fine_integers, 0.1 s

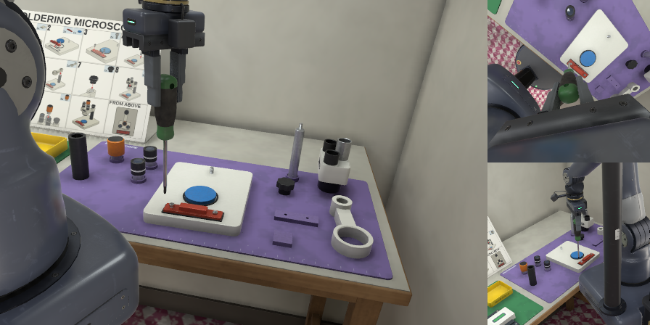R 368 68 1005, 0 0 -100, 99 -13 0, 31. Base. Camera -58 -331 1177, 78 46 -43, 54 -84 9
36766,6769,100474,-23628,-20671,10,3122,0,0,0

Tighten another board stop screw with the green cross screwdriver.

36599,6748,100472,-18481,-25380,33,2157,0,-1,0
